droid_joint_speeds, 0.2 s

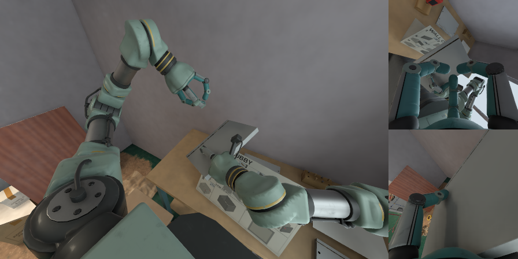R joints 82 5 -92 132 43 -79 -113, 357 217 1150, 39 82 -41, 30 -54 -79, 7, tips 0 -18 146, 4 8 141, -5 7 143. L joints 76 67 -27 121 145 -115 -100, 422 285 1304, 45 -49 -75, 82 -11 57, 15, tips 0 16 133, 13 -7 132, -13 -8 133. Torso joints 463. Base. Head 39 39. Camera 93 58 1510, 60 49 -63, 63 -78 0

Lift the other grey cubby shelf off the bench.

[0.00, -0.02, 0.00, -0.01, 0.01, -0.01, 0.01, 0.67, 0.000, 0.000, 0.000, 0.000, 0.000, 0.000, 0.000, 0.000, 0.000, 0.00, 0.01, 0.00, 0.00, 0.00, 0.00, 0.00, 0.90, 0.000, 0.000, 0.000, 0.000, 0.000, 0.000, 0.000, 0.000, 0.000, 0.000, 0.024, -0.015, -0.58, 0.00, 0.00]
